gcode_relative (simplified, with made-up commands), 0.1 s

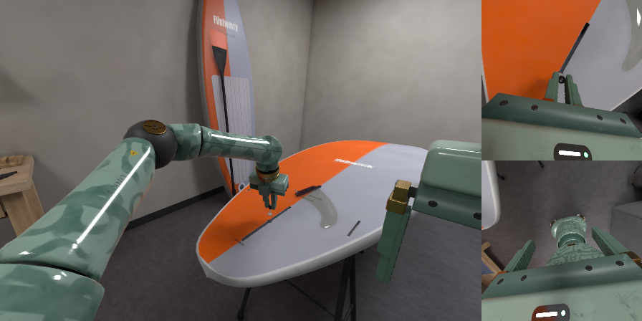R 412 11 1096, 0 0 -100, 0 -100 0, 110. L 679 399 916, 28 9 -95, 29 -96 0, 13. Camera 212 67 1246, 67 68 -30, 71 -70 0

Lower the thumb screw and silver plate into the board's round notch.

T2 G91 G1 X-0.4 Y0.1 Z-2.9 A0.0 B0.0 C0.3 S0.0
